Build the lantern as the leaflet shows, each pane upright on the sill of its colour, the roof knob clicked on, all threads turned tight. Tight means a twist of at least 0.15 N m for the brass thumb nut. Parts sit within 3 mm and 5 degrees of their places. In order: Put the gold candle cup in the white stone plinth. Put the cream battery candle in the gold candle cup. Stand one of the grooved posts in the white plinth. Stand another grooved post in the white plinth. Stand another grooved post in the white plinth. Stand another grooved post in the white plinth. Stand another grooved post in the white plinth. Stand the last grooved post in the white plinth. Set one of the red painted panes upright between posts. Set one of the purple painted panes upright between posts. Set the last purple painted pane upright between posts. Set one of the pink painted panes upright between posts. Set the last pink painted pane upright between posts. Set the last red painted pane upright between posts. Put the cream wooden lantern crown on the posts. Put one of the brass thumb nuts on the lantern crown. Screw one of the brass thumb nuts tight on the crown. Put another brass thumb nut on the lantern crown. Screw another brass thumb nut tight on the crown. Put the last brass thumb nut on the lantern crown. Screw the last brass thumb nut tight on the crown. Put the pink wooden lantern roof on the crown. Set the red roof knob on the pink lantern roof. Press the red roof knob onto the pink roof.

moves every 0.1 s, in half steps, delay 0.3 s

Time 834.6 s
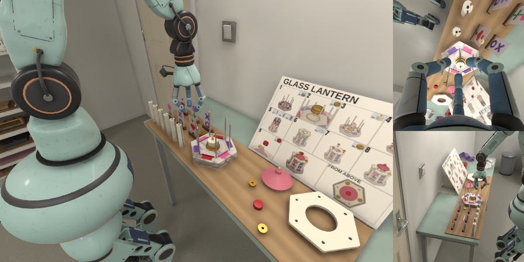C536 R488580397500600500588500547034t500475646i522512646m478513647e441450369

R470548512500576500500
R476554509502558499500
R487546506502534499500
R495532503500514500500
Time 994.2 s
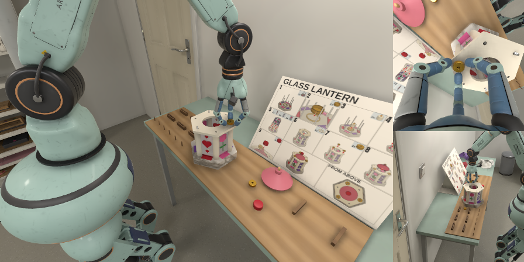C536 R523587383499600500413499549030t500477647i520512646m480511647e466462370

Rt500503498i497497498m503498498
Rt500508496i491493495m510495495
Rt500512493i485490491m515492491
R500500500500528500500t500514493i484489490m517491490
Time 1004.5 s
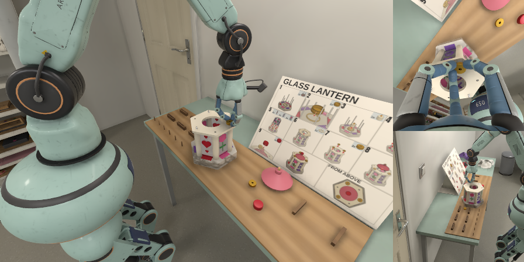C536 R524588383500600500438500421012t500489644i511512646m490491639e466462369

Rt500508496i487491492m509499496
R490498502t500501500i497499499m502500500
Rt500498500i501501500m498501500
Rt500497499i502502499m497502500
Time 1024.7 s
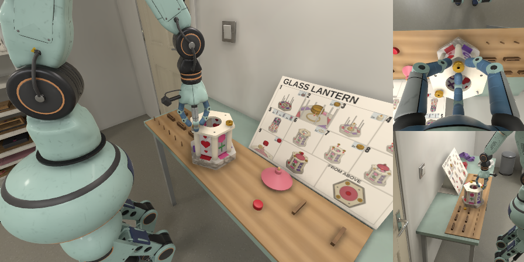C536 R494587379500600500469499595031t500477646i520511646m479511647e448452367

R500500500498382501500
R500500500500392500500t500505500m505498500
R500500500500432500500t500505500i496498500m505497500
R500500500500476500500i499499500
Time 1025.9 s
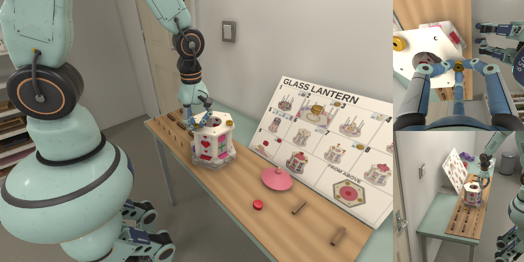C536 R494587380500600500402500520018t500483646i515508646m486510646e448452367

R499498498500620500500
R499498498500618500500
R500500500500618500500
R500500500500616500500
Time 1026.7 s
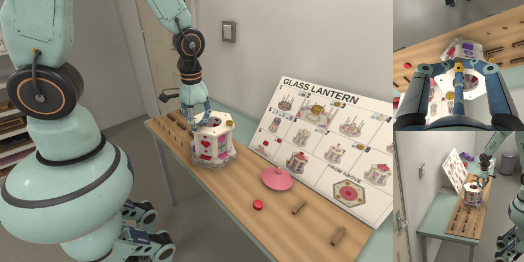C536 R494587379500600499541501591018t500483646i515509646m486509646e448452367

R500498500500620500500
R498498501500618500500
R498500501502618499500
R500500500502618499500
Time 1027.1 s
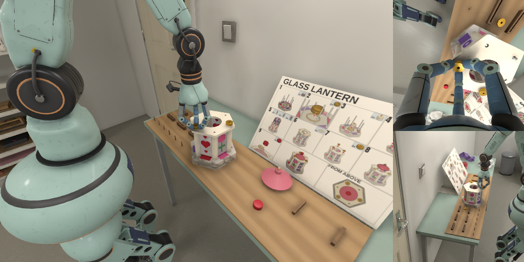C536 R494587379500600499597500524018t500483646i515509646m486509646e448452367

R500498500500620500500
R500500500500618500500
R500500500500616500500
R500498500500620500500
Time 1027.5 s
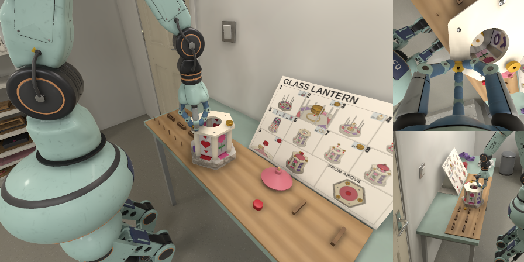C536 R494587379500600500586500449018t500483646i515509646m486509646e448452367

R500500500500618500500
R500500500500618500500
R500498500500618500500t500509496i490493495m510491494
R501498502500620500500t500503498i496498498m504497498
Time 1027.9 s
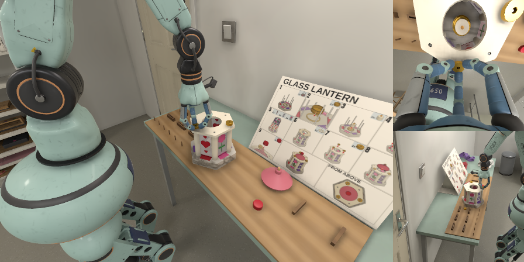C536 R494587379500600500501500400018t500483646i515509646m486509646e448452367

R501500502500604500500t500499500i501501500m499501500
R500500500499518498500t500497500i502502500m497501500
R500500500499430498500t500496500i503502500m497501500
R500500500500388500500
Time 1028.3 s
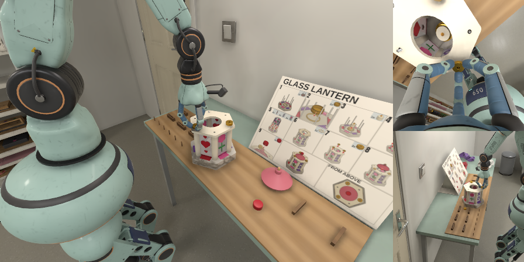C536 R494587379499600500424499435020t500482646i516509646m485509646e448452367

R500500500500382500500m498501500
R500500500500384500500m498501500
R500500500500382500500t500499500i501500500m498501500
R500500500500382500500
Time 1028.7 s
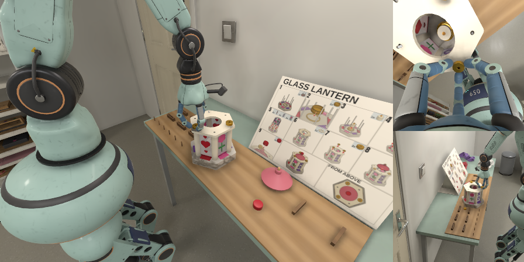C536 R494587379500600500464500407027t500478646i518511646m482511647e448452367

R500500500500382500500
R500500500500382500500t500499501
R500500500498384501500
R500500500498382501500i501501500
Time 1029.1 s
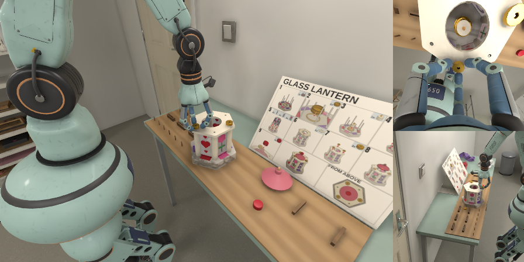C536 R494587380500600500551500414029t500477646i519511646m480512647e448452367

R500500500500380500500
R500500500500382500500
R500500500500382500500
R500500500500382500500
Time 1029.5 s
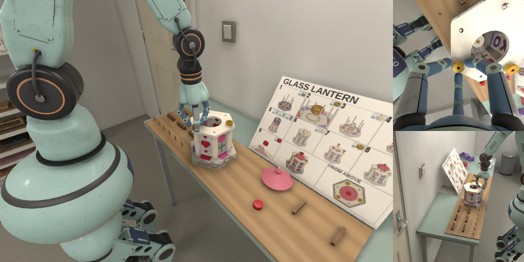C536 R494587380500600500599500486031t500476647i520511646m480512647e448452367

R500500500500382500500
R500500500500382500500
R500500500498382501500
R500500500498382501500
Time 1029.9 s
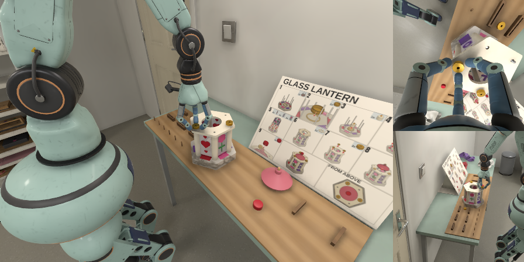C536 R494587380500600500580500560031t500476647i520512646m480512647e448452367

R500500500500382500500
R500500500500382500500
R500500500500382500500
R500500500500382500500
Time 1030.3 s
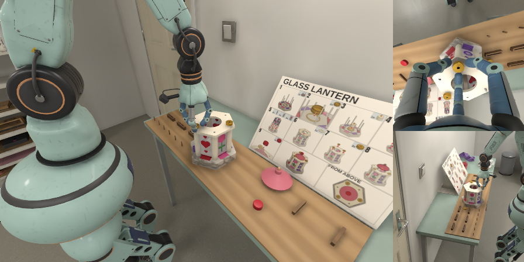C536 R494587380500600500502500600031t500476647i520512646m480512647e448452367

R500500500500382500500t500506500i497498501m504497500
R500500500500382500500
R500500500500390500500t500506500i496498500m504497500
R500500500500432500500t500506500i495497500m505498500
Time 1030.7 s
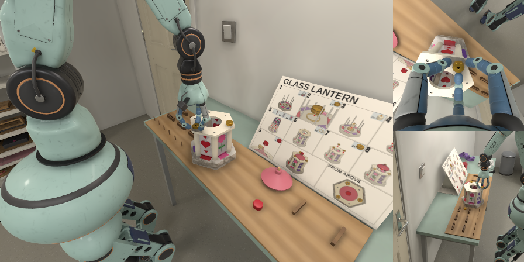C536 R494587380499600500423500564031t500476647i520512646m480512647e448452367

R500500500500476500500t500501500i495497500m505498500
Rt500503499i498499499m502499499
Rt500508496i493495495m508496495
R500500500500508500500t500513494i487492492m514492492
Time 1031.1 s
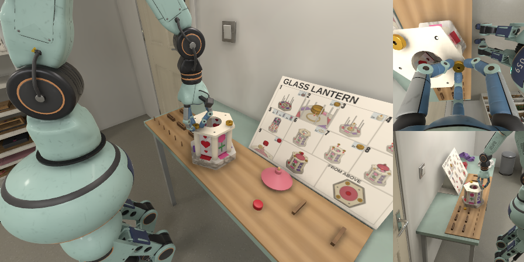C536 R494587380499600500400499494021t500482648i517510647m484509647e448452367

R500500500500550500500t500515492i483490490m517491490
R500500500500594500500i484491491
R500500500500614500500t500514493m516490490
R498498501500618500500i483492491m515489491
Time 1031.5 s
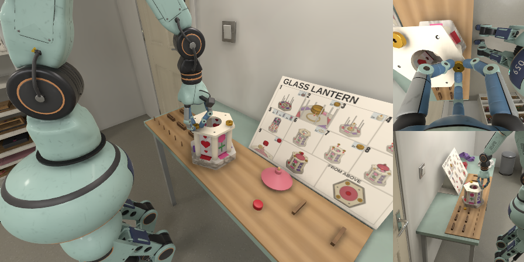C536 R494587379499600500400499501019t500483647i516509646m485509646e448452367

R498498501500618500500t500513494
R498498501500618500500
R500498500500620500500
R500500500500620500500
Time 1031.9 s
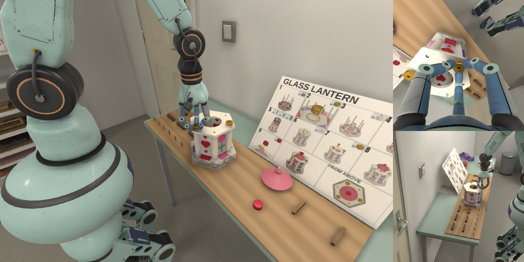C536 R494588379500600500427500569018t500484646i516508646m486509646e448452367

R500500500500618500500
R500498500500616500500
R500498500500618500500i483493492m515489491
R500500500500618500500
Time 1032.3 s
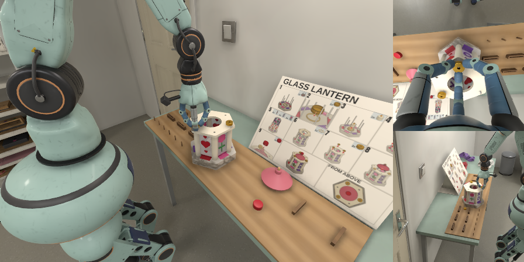C536 R494588379500600500520500598018t500484647i516508646m485509646e448452367

R500500500500618500500
R500498500500618500500
R500498500502618499500
R502500499502618499500
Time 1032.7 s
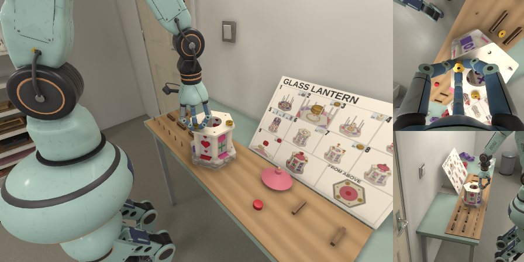C536 R494588379500600500584500555018t500484647i516509646m485508646e448452367

R502500499500618500500
R500498500500618500500
R500500500500620500500
R500500500500618500500
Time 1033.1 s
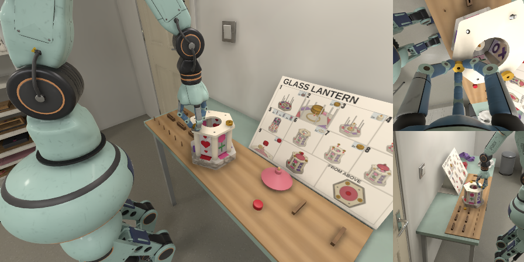C536 R494588380500600500591500459018t500483647i515509646m485508646e448452367

R499498498500618500500
R499500498500618500500
R500500500500618500500
R500498500500618500500t500510495i488495493m512491493
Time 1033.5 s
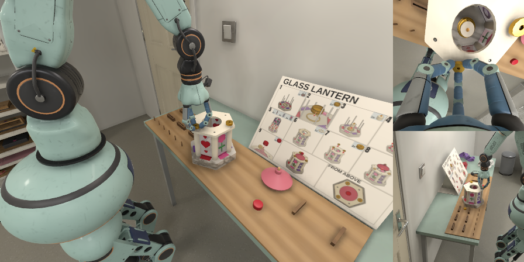C536 R494588380500600500524500403018t500483647i515509646m485508646e448452367

R500500500500618500500t500503499i496498498m504497498
R500500500500602500500t500499500i501500500m499500500
R500498500500516500500t500497500i503501500m497501500
R500500500500428500500t500495500i504503500m496502500
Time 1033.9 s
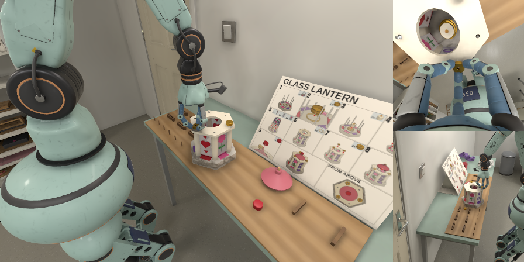C536 R494588379500600500448500415019t500483647i515509646m485508646e448452367

R500500500500390500500t500494500i504503500m496503500
R500500500500382500500i503502500
R500500500500382500500t500498499i501500500m499501500
R500500500500382500500t500500499
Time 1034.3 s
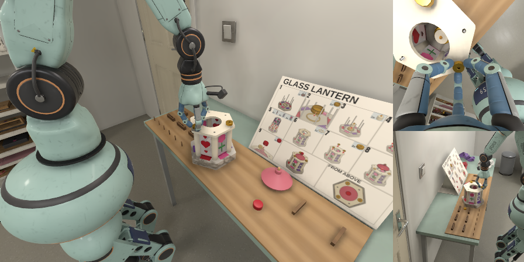C536 R494588379500600500435500424025t500480647i518510646m482509647e448452367

R500500500500382500500
R500500500500382500500t500501500
R500500500500382500500
R500500500500382500500
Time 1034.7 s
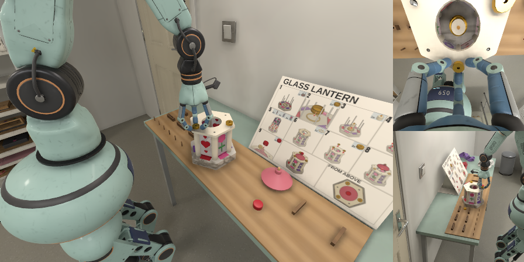C536 R494588379500600500530500405032t500476646i521512646m479512647e448452367

R500500500500382500500
R500500500500382500500
R500500500500384500500
R500500500500382500500
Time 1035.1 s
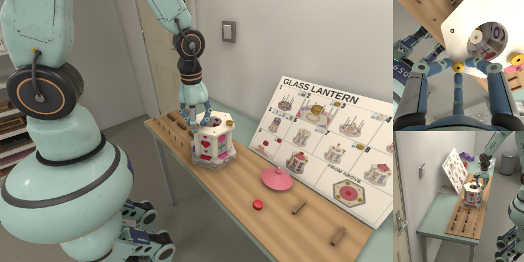C536 R494588379500600500593500464031t500477646i520512646m479512647e448452367

R500500500500380500500
R500500500500382500500
R500500500500382500500
R500500500500382500500
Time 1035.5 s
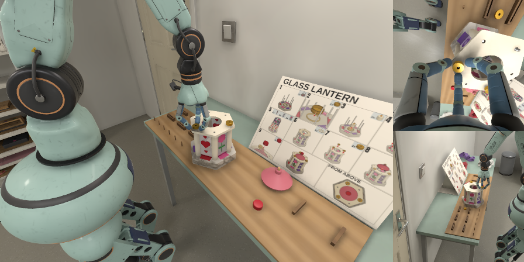C536 R494588380500600500586500551031t500477646i520512646m479512647e448452367

R500500500500382500500
R500500500499380498500
R500500500499382498500
R500500500498384501500
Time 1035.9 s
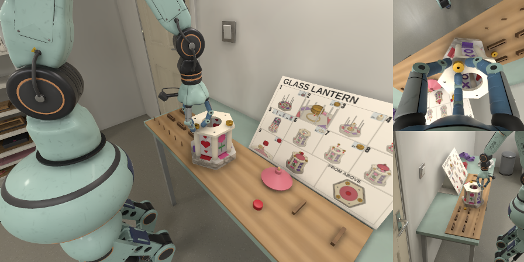C536 R494588380500600500525500597031t500477646i520512646m479512647e448452367

R500500500498382501500
R500500500500380500500t500504500i496498500m505498500
R500500500500382500500
R500500500500390500500t500504500i496498500m505498500
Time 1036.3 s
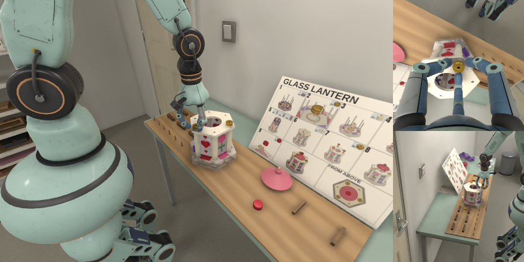C536 R494588379500600500431500572031t500477646i520512646m479512647e448452367

R500500500500432500500t500504500i496498500m505497500
Rt500500501i496497500m505497500
R500500500500496500500t500501500i499499500m502499499
Rt500506497i493496496m508496495
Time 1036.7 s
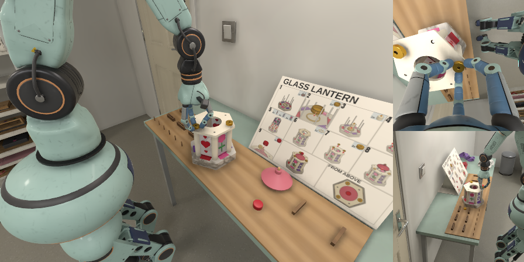C536 R494588380499600500400499498023t500481647i517510647m484510647e449452367

Rt500511494i487493492m514493491
R500500500500510500500t500516492i481489488m520489488
R499500498500550500500m520489488
R499498498500594500500t500512494i484491491m517491490
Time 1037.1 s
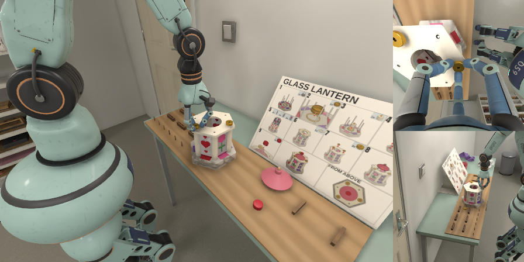C536 R494588380499600500400499494020t500482647i516509647m485508647e449452367

R500498500500614500500t500513494i483491491m518490490
R500500500500618500500t500515493i480490489m520488488
R500498500500618500500t500517492i477490487m521486486
R500498500500620500500t500518491i476490485m522485485
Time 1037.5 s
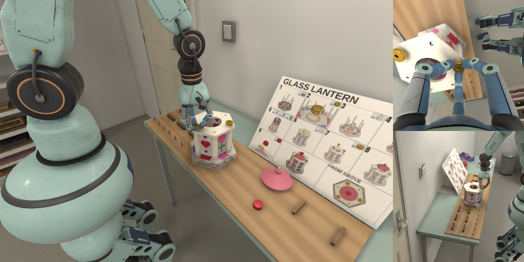C536 R494588379499600500409500541018t500483646i516508646m486509646e449452367

R500500500500620500500
R500498500500618500500
R500498500500618500500
R500500500500618500500
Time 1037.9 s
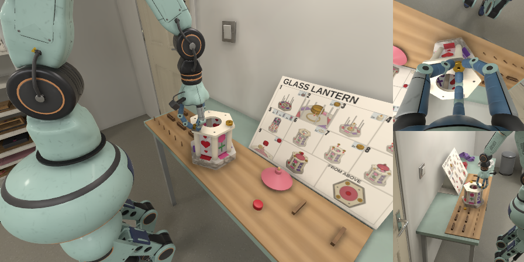C536 R494588379500600500465500594018t500483646i516507646m486509646e449452367

R500498500500616500500
R500498500500618500500i476491486m521484485
R500498500500618500500
R500498500502620499500
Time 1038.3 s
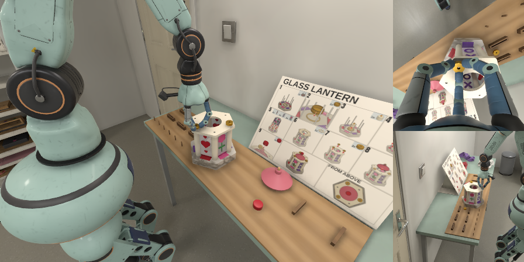C536 R494588379500600500560500580018t500483646i516507646m486509646e449452367

R500498500502620499500i475492486
R500498500500620500500
R500498500500618500500t500515492i478494488m518485487
R500498500500618500500t500512494i481497491m514487490
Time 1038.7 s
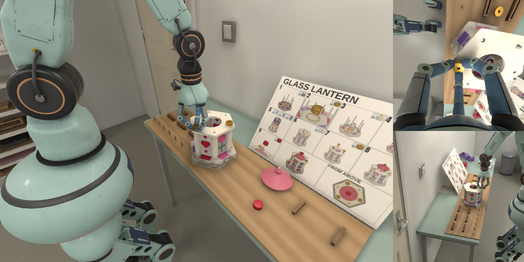C536 R494588379500600500599500514018t500483646i516507646m486509646e449452367

R500500500500620500500
R500500500500618500500
R500498500500618500500t500513493i478497489m516484488
R499498498500618500500t500515492i475497487m518481486
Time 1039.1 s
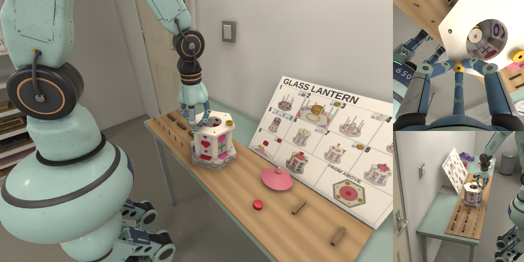C536 R494588380500600500564500423018t500483646i516507646m486510646e449452367

R499500498500620500500t500517491i472497485m519478484
R500500500500612500500i472498485m517477485
R500498500499570498500i475494486m514476486
R500498500500524500500m513475486
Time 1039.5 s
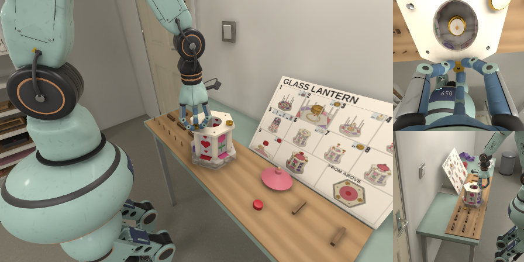C536 R494588379499600500480500402018t500483646i516506646m489513646e449452367

R502500499500506500500
hold
Ri475494486m512474486
Rt500514493i480495490m512481489
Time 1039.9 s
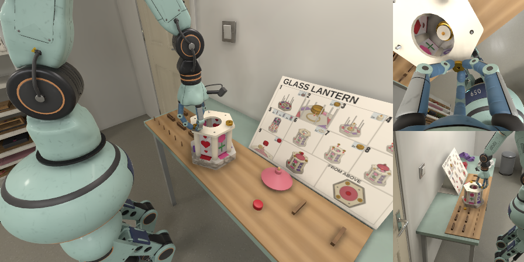C536 R494588379500600500442500418017t500483646i515508646m490513645e449452367

R502498499t500505498i493498497m504494497
R503496501t500499500i501500500m499500500
Rt500497500i502502500m497501500
R500498500t500495500i504503500m495501500
Rt500494500i505504500m491500500
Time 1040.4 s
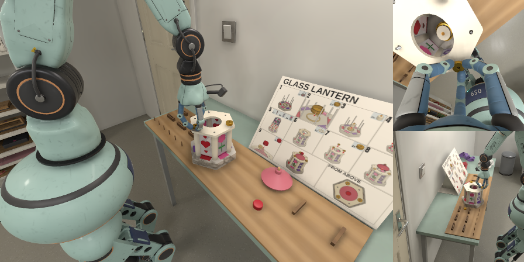C536 R494588379500600500442500419019t500482646i515508646m490514646e448452367

Rt500496500m491500500
Rm493498500
Rm497498500
R500488500m499498501
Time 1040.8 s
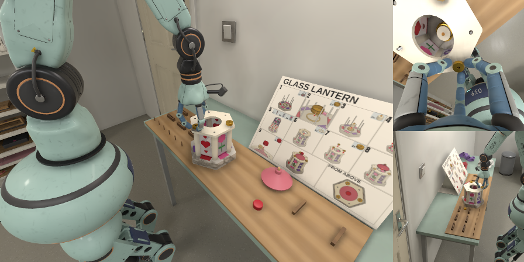C536 R494587379500600500441500419032t500475646i520512646m482515646e448452367

R500466500
R500444504500490500500t500504500i497498500m503498500
R501428511499474498500m504497500
R501432522497450499500t500501500i499499500m501499500
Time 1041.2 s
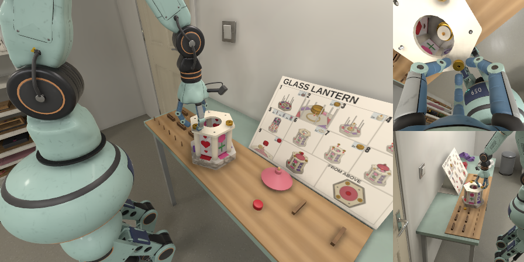C536 R494584380500600500441500419034t500475646i521512646m478513647e445451366

R502450532496422500500t500505498i493496497m508495497
R503470540493406499500t500499500i500500501m501500500
R502484543493402499500t500505498i493496497m507496497
R502496543492400502500t500509496i489494494m511493494
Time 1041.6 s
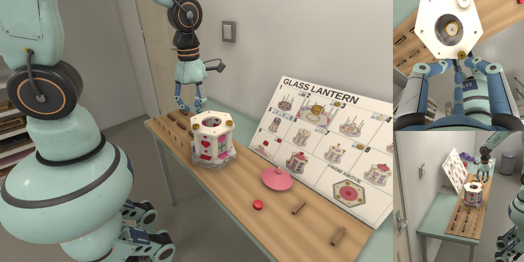C536 R494571383501600499467499406028t500478646i519511646m481511646e436447363

R504504542492400502500t500512495i486492492m514492492
R505510544493400503500t500497502i502501502m497501502
R502516541491402504500t500492505i510506506m489506506
R502520543489400505500m489507506
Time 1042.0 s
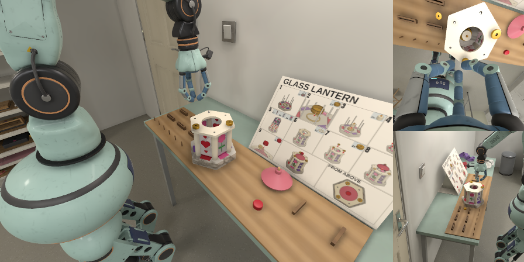C536 R495568392504600494541493409008t500486643i510506642m491505642e435447365

R502524543489400505500
R502530543489400505500
R502534541490402507500
R502542543488402508500
